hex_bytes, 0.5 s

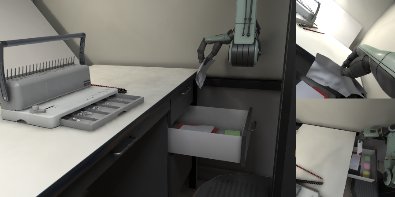R 263 226 1441, -40 90 14, -85 -43 30, 0, tips 20 47 150, 28 64 151, 5 61 151, -16 59 146. Camera 619, -1 27 96, 100 3 0

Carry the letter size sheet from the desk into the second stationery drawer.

8FD43AC1D573863819FFF800800800800800800800800800800800800
